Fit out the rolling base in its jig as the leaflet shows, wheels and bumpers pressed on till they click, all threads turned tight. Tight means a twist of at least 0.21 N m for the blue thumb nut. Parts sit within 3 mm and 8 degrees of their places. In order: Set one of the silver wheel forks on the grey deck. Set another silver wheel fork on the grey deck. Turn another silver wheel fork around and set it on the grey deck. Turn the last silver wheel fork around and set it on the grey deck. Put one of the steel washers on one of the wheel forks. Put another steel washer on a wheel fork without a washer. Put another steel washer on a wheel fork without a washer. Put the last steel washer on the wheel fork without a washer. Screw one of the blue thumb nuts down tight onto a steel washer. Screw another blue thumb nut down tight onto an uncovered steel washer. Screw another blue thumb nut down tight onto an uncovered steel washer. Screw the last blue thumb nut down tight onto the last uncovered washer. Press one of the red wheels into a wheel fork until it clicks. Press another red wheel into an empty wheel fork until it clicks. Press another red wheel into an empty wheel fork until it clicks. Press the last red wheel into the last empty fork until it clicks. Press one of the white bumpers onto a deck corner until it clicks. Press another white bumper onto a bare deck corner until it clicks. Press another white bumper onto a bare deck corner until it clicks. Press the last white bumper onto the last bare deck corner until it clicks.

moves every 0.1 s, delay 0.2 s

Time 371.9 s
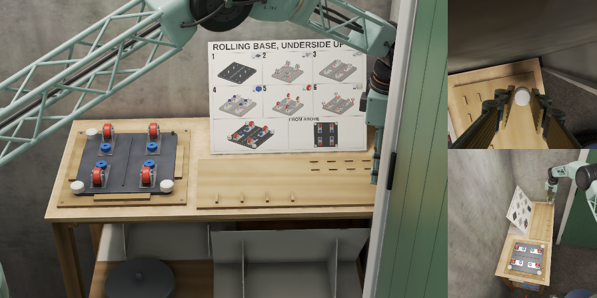C536 R582764595501600501466501406032e485625550

R448493519499496501500
R446500520499496502500
R445500520500497502500
R446500520500497502500
R445499520500496502500
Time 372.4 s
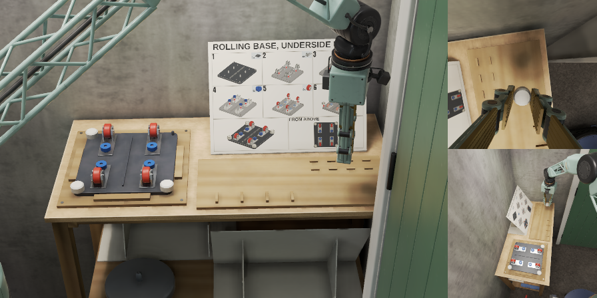C536 R562753602502600500472501404032e470605555

R445499521500496502500
R445500521500497502500
R445500521499497502500
R446500520499496502500
R446500521500496502500
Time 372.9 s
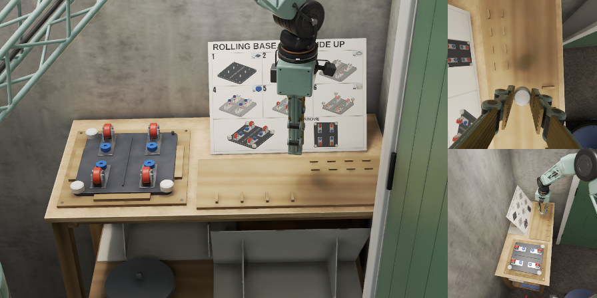C536 R533752613502600501478501402032e455591561

R446500522500496502500
R447500523500497503500
R448500525500497502500
R449500527500496502500
R450500530500496502500
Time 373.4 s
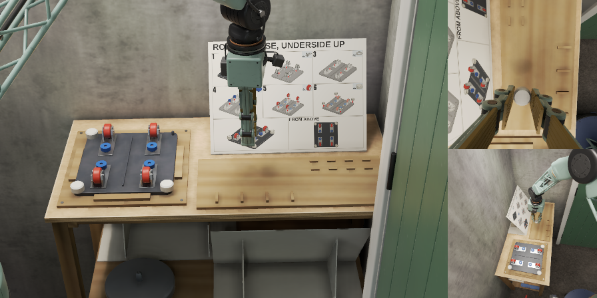C536 R502752624502600500485500401032e440583569

R453500533500497502500
R455500537500497502500
R458500540501496501500
R463501542501496501500
R467501542501497501500
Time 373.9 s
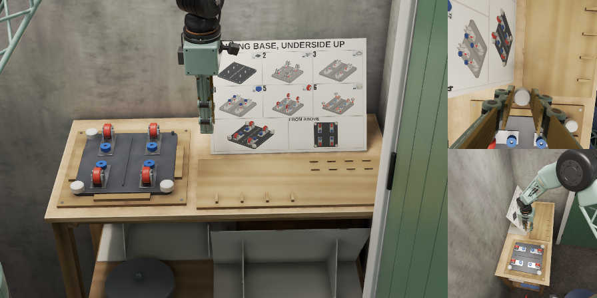C536 R476752640501600499491499400032e425580580

R472503539501497502500
R477507531
R483511524502498501500
R491515514
R497515505
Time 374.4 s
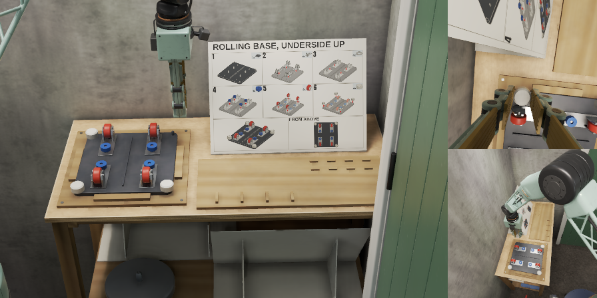C536 R459754660501600499497499400032e415584591

R501511501
hold
R500499500
hold
R499501500
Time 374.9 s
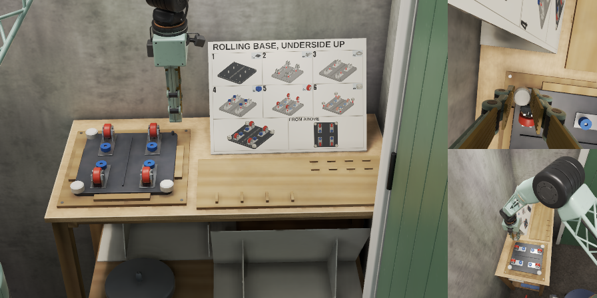C536 R457760663500600500498500400032e415588595

R495506500
R491512500
R492518500
R496519499
R500517499
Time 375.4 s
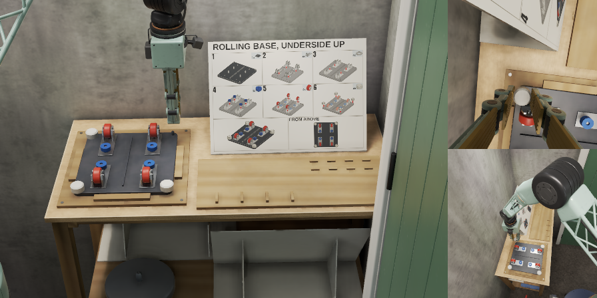C536 R455762663500600500498500400032e415589596

R501513500
R500510500
R500508500
hold
hold
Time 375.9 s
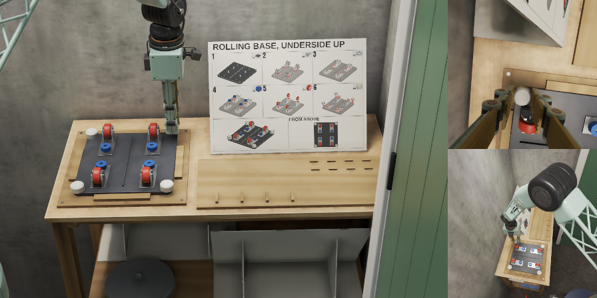C536 R454770663500600500498500400032e416593599

R500500500
hold
R500501500
R500503500
R500505500
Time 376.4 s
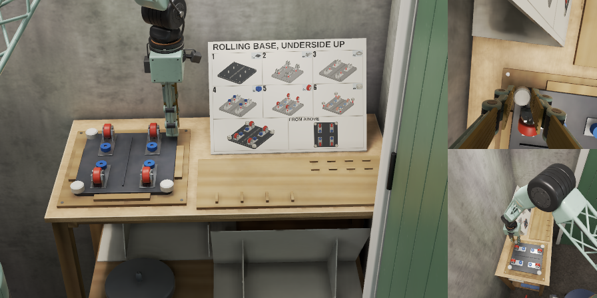C536 R454771663500600500498500400032e416594600

R500506500
R500504500
R500504500
R500505500
R500506500
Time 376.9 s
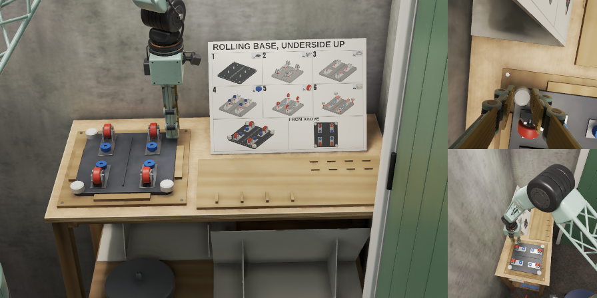C536 R454773663500600500498501400032e417595600

R500507500
R500508500
R500509500
hold
hold
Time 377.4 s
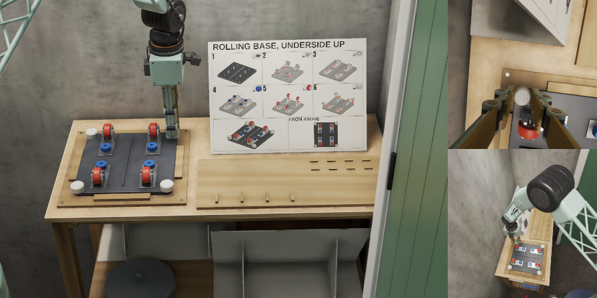C536 R454773663500600500498500400032e417595601

hold
R500504500
R500501500
R500499500
R500498500
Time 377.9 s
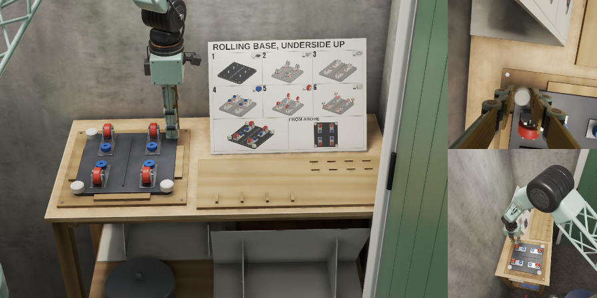C536 R454773663500600500498500400032e417595601

hold
hold
hold
R500498500500500500512
hold
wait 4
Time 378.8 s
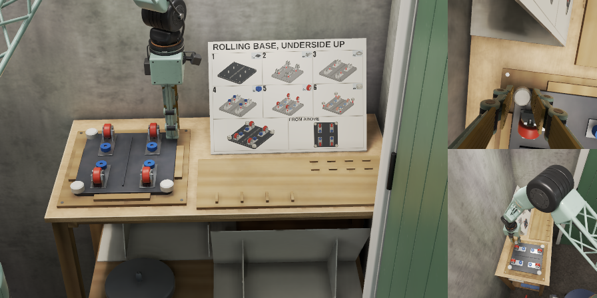C536 R454772663500600500498500400042e417595601

hold
hold
R500489500
R501476499
R502462496
R505458490
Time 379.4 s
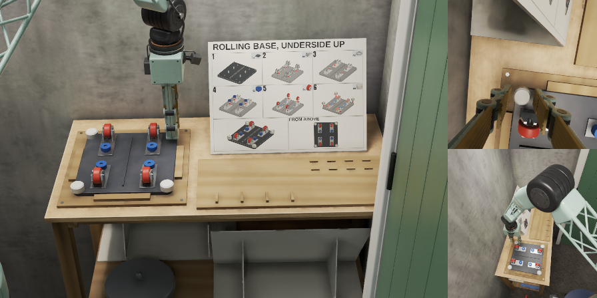C536 R454771663500600500498500400044e416594600

R509461478
R514467466
R518477458
R520485455
R521491453
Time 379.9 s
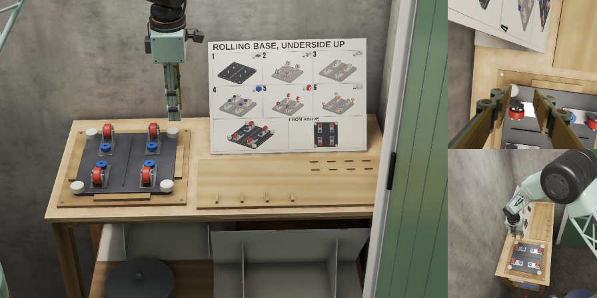C536 R457752654501600501498501400044e414580587

R521494452
R521495451
R521495451
R521495453
R520495454
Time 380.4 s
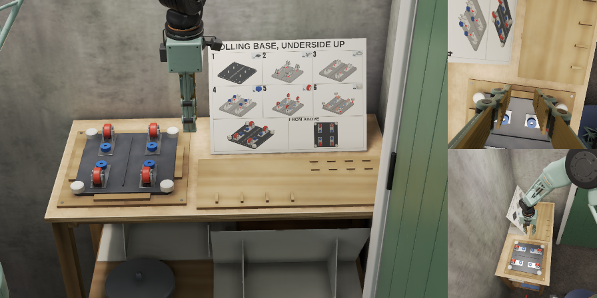C536 R469746630500600501498501400044e420571571

R518497458
R516497462
R514497468
R511498474
R507499485
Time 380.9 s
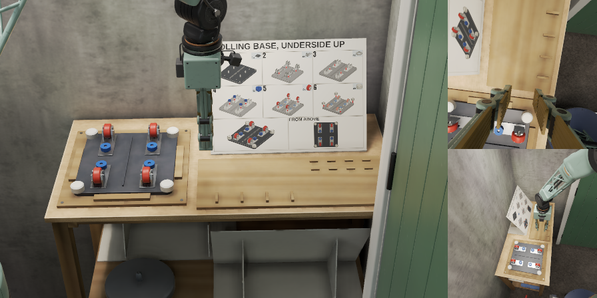C536 R479744608500600502498501400044e426566558

hold
hold
hold
hold
hold
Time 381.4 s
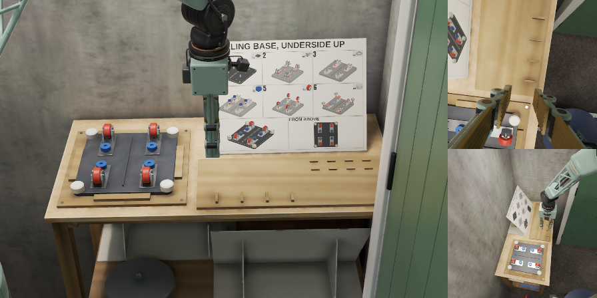C536 R482743601500600501498501400044e428565554

hold
hold
hold
hold
hold
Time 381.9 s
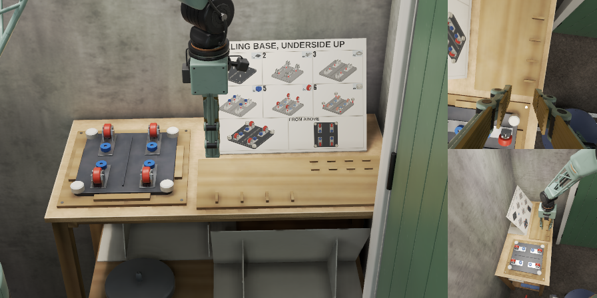C536 R482743601500600500498500400044e428565554

hold
hold
hold
hold
hold
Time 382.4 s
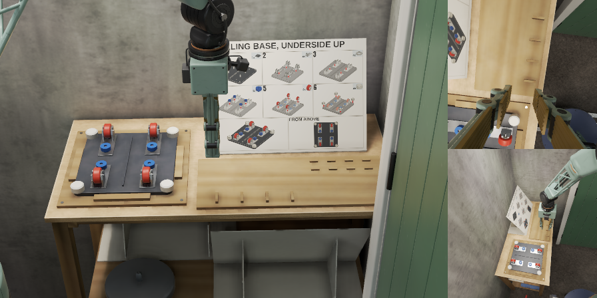C536 R482743601500600500498500400044e428565554

done
